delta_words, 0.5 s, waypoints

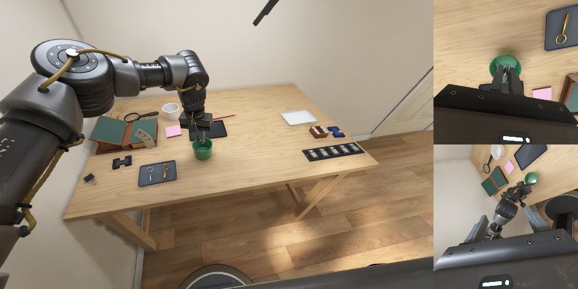R 58 51 468, -58 81 12, 78 59 -19, 80. L -67 464 460, 5 100 1, -98 5 21, 13. Base. Camera 581, 0 73 68, 100 0 0

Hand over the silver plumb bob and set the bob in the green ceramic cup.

R left 1 near 1 L down 35 away 8 tipaway 1 tipleft 2 close 13 B500500500
